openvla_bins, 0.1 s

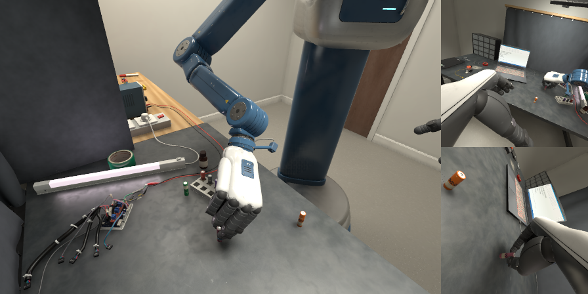R 1 195 546, -47 82 33, 25 48 -84, 0, tips 21 50 176, 23 81 178, 9 62 99, -14 57 89, -30 56 80. L 509 -8 536, -71 43 56, 35 -48 81, 136, tips 21 15 175, 30 -148 177, 6 -149 178, -18 -150 173, -40 -147 146. Camera 515, 1 -83 -56

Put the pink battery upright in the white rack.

128 127 128 128 128 128 1 127 129 128 128 128 128 128 128 128 127 128 127 128 128 128 128 128 128 128 128 128 255 128 128 128 128 128 128 128 128 128 128 128 128 128 128 128
